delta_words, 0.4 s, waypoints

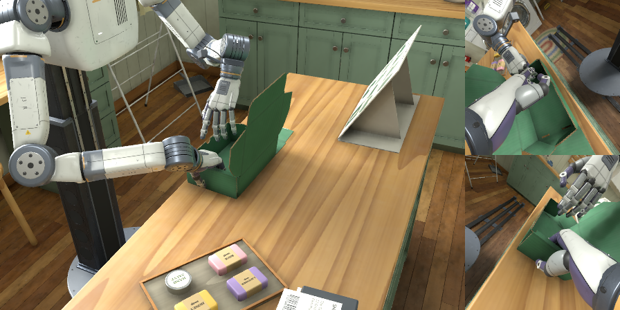R -104 799 1090, 7 99 14, 46 -16 88, 6, tips 15 38 123, 21 59 125, 4 59 124, -13 61 121, -27 60 109. L -51 703 1250, 10 98 18, 46 -21 87, 25, tips 48 -85 81, 27 -143 97, 3 -106 131, -19 -99 123, -45 -88 107. Base. Camera 1624, -2 55 84, 100 3 0

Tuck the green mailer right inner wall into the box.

R right 0 close 6t500505498i500494498m500498499r500500500l500499500 L left 2 down 7 near 4 tipaway 0 close 15t500500500i500499499m501532501r504529499l508523503 B500500500
